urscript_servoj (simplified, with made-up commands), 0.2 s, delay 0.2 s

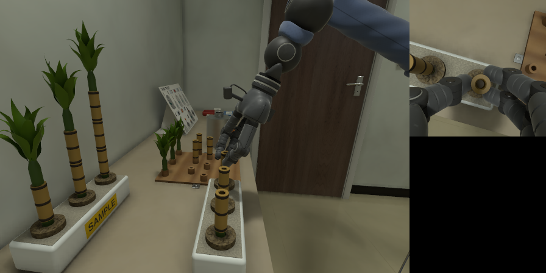R joints 123 14 -116 104 -60 2 -104, 817 80 143, 41 8 -91, 25 -97 2, 12, tips 0 -18 176, 15 16 177, -15 17 178. Torso joints 465. Base. Camera 796 566 344, 15 -94 -29, -99 -16 1
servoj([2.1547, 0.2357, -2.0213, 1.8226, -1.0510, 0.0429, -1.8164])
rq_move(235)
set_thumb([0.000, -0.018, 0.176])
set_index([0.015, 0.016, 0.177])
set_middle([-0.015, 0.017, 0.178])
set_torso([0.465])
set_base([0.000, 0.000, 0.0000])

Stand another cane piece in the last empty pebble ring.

servoj([2.1547, 0.2372, -2.0216, 1.8235, -1.0505, 0.0426, -1.8172])
rq_move(225)
set_thumb([0.000, -0.022, 0.176])
set_index([0.015, 0.019, 0.177])
set_middle([-0.015, 0.021, 0.178])
set_base([0.000, 0.000, 0.0004])
